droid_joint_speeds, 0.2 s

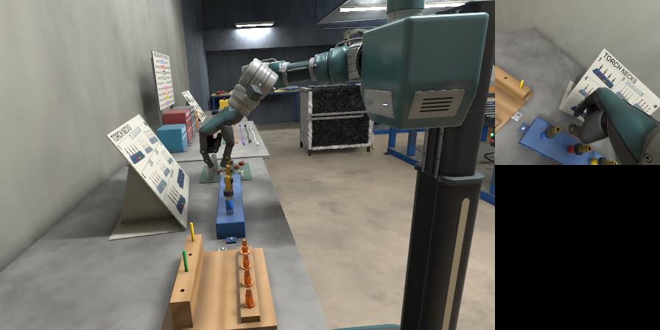R joints 84 34 -89 123 -135 90 -92, 491 -7 978, 4 0 -100, 100 1 4, 6, tips 15 32 124, 15 62 126, 6 44 73, -9 41 64, -22 39 58. Torso joints 698. Base. Camera 444 707 1180, -4 -96 -29, -100 5 -5

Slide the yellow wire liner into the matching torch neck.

[-0.03, -0.74, -0.03, -0.67, 0.00, 0.03, 0.07, 0.93, 0.000, 0.000, 0.000, 0.000, 0.000, 0.000, 0.000, -0.001, 0.005, -0.005, -0.005, 0.006, 0.000, 0.000, 0.000, 0.000, 0.000, 0.000, 0.00]
